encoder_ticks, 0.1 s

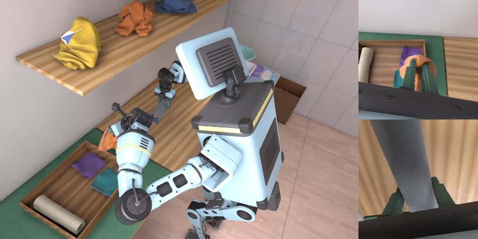R joints 114 31 -85 101 -92 94 -25, 499 -119 185, -1 0 -100, -100 -9 1, 50. L joints 132 74 -81 134 69 -81 51, 490 314 357, 71 0 -70, -12 -98 -13, 11. Torso joints 399. Base. Camera -58 831 1149, 31 -65 -69, -85 -51 10
3340,2398,1087,3193,998,3119,1761,50,3546,2892,1122,3575,2830,1128,2627,11,399,0,0,2048

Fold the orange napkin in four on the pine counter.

3340,2399,1087,3196,999,3120,1762,44,3547,2892,1123,3577,2830,1127,2629,6,399,1,6,2048
